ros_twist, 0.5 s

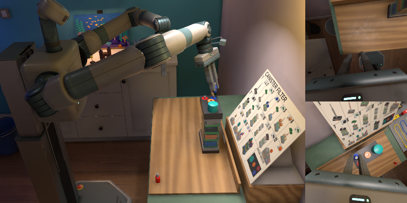R 731 15 1091, 24 -19 -95, -63 -78 0, 18. L 505 281 1049, 0 0 -100, 3 -100 0, 37. Base. Camera 513 -1119 1720, -5 85 -52, 100 2 -5

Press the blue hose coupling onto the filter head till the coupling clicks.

right_twist: {linear: {x: 0.000, y: 0.001, z: -0.037}, angular: {x: 0.00, y: 0.00, z: 0.00}}
right_gripper: {position: 0.008}
left_twist: {linear: {x: 0.000, y: 0.000, z: 0.000}, angular: {x: 0.00, y: 0.00, z: 0.00}}
left_gripper: {position: 0.037}
cmd_vel: {linear: {x: 0.000, y: 0.000}, angular: {z: 0.000}}
